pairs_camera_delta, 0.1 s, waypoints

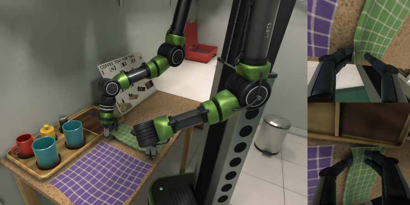R -195 138 912, 3 67 75, 22 -73 65, 25, tips 0 -22 146, 12 20 147, -12 20 147. L -1 198 824, 3 68 74, 22 -72 66, 24, tips 0 21 146, 12 -20 146, -12 -20 147. Base. Camera 592, 5 -88 -47

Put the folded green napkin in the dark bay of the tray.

R: position x=+0 y=-4 z=-2 grip=+1 thumb thumb_x=+0 thumb_y=-1 thumb_z=-1 index index_x=+0 index_y=+1 index_z=+0 middle middle_x=+0 middle_y=+0 middle_z=+0 | L: position x=+0 y=-4 z=-2 rotation rx=-0.5 ry=+0.1 rz=+0.3 grip=+1 thumb thumb_x=+0 thumb_y=+0 thumb_z=+0 index index_x=+0 index_y=+0 index_z=+0 middle middle_x=+0 middle_y=+0 middle_z=+0 | base forward=+0 left=+0 turn_left=+0.0
